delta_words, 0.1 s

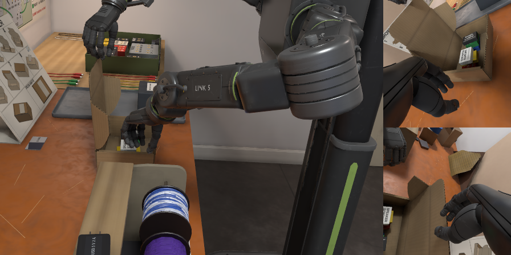R -192 295 1034, -1 100 0, -45 -1 -89, 18, tips 13 24 105, 18 54 106, 3 55 105, -11 55 102, -23 57 92. L -65 432 822, -6 100 7, 68 9 -73, 20, tips 12 -23 104, 18 -55 105, 3 -56 105, -11 -56 102, -23 -58 91. Base. Camera 563, 4 42 91, 100 -9 0

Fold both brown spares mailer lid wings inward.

R right 7 down 11 close 1t500501500m500500500r500500500l500500500 L right 0 open 1t500500500i500500500m500500500l500500500 B500500500
